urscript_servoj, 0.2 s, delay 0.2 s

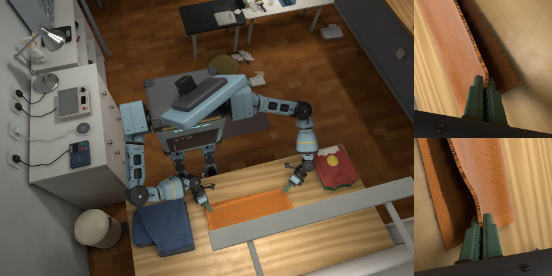R joints 74 17 -118 108 4 -67 28, 389 14 829, 65 30 -70, 73 0 68, 3. L joints 44 76 -76 78 150 -40 168, 387 467 824, 38 -59 -71, -41 58 -70, 3. Torso joints 515. Base. Camera 704 -69 2414, -43 10 -90, 23 97 -1
servoj([1.2865, 0.2926, -2.0579, 1.8777, 0.0780, -1.1674, 0.4904]) # right
rq_move(248) # right
servoj([0.7643, 1.3315, -1.3272, 1.3644, 2.6129, -0.6981, 2.9356]) # left
rq_move(249) # left
set_torso([0.515])
set_base([0.000, 0.000, 0.0000])

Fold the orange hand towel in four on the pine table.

servoj([1.2487, 0.2618, -2.0951, 1.8626, -0.0033, -1.2384, 0.5329]) # right
rq_move(255) # right
servoj([0.7686, 1.3437, -1.3970, 1.3880, 2.7112, -0.6283, 2.8825]) # left
rq_move(254) # left
